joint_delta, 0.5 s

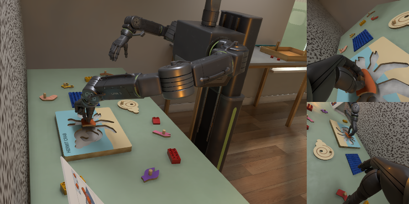R joints 113 122 -103 138 98 -67 -19, 300 -368 182, 0 0 -100, 83 56 0, 81, tips 13 -10 103, 18 89 104, 3 90 105, -11 90 102, -24 88 86. L joints 86 27 -109 81 118 -36 -42, 542 11 50, -2 -5 -100, -20 98 -4, 7, tips 13 -29 104, 20 -50 105, 5 -47 105, -8 -34 53, -18 -33 48. Torso joints 636. Base. Camera 720 911 573, -41 -81 -42, -91 40 12

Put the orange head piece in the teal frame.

R500500499500499501500500t500500500 L491492488486513514481496t500497499i500501500m500502499r500500500l500500500
